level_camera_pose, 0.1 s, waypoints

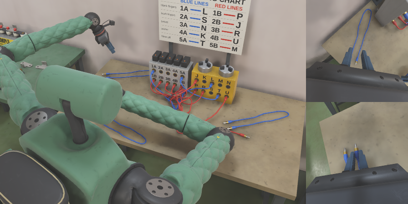R -307 1040 1170, -54 74 39, 58 0 81, 12. L -264 897 1538, 42 91 8, 20 0 -98, 27. Base. Camera 1076, -2 65 76, 100 3 0
R423760543446574539558500581012 L434724634542591508520500402027 B500500500

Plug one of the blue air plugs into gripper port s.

R435746543451574545567500574000
